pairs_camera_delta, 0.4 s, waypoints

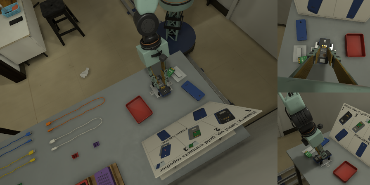R 118 -56 823, 27 63 73, -88 47 -7, 33. Base. Camera 1569, -13 -40 -91

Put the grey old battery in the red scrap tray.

position x=+0 y=-1 z=-3 rotation rx=-0.1 ry=-0.5 rz=-0.6 grip=-10 | base forward=+0 left=+0 turn_left=+0.0
